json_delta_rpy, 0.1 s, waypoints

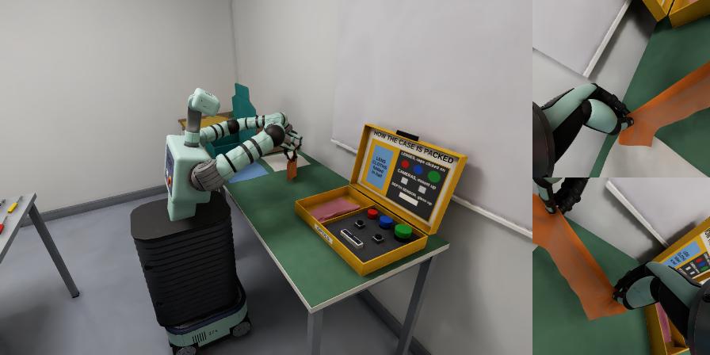R 593 21 939, 0 0 -100, 88 -48 0, 0, tips 13 39 102, 18 51 104, 3 48 104. L 711 153 939, 1 0 -100, -87 49 -1, 0, tips 15 -32 104, 18 -46 105, 4 -38 105. Base. Camera -78 -1195 1556, 35 82 -46, 91 -42 -4

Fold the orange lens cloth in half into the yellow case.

{"right": {"position": {"x": -27.9, "y": 35.9, "z": -2.0}, "rotation": {"roll": -0.2, "pitch": 0.2, "yaw": -7.9}, "thumb": {"thumb_x": 0.4, "thumb_y": 4.5, "thumb_z": -1.8}, "index": {"index_x": -0.8, "index_y": -4.3, "index_z": -1.3}, "middle": {"middle_x": 0.1, "middle_y": -0.4, "middle_z": -0.4}}, "left": {"position": {"x": -4.5, "y": 10.6, "z": -1.3}, "rotation": {"roll": -0.1, "pitch": 0.0, "yaw": -7.9}, "thumb": {"thumb_x": -1.6, "thumb_y": -7.3, "thumb_z": -2.6}, "index": {"index_x": -0.7, "index_y": 3.5, "index_z": -1.8}, "middle": {"middle_x": -0.4, "middle_y": 2.6, "middle_z": -1.8}}, "base": {"forward": 0.0, "left": 0.1, "turn_left": 0.0}}
